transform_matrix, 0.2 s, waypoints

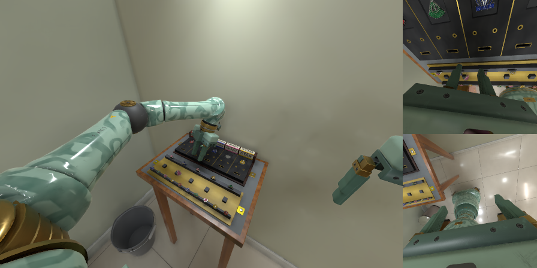R 418 -145 214, 0 0 -100, 0 -100 0, 110. L 529 295 38, -37 16 -92, -37 -93 -1, 37. Base. Head 32 34. Camera 172 48 436, 70 45 -55, 54 -84 0
right matrix: 1.000 0.000 -0.002 0.418 0.000 -1.000 -0.001 -0.145 -0.002 0.001 -1.000 0.214; gripper: 0.110
left matrix: 0.852 -0.369 -0.371 0.529 -0.335 -0.929 0.155 0.295 -0.402 -0.008 -0.915 0.038; gripper: 0.037
base: 0.000 0.000 0.000
head: 0.565 0.585

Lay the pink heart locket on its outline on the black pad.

right matrix: 1.000 0.000 0.000 0.418 0.000 -1.000 -0.001 -0.145 0.000 0.001 -1.000 0.214
left matrix: 0.692 -0.621 -0.368 0.504 -0.544 -0.783 0.301 0.300 -0.475 -0.008 -0.880 0.038
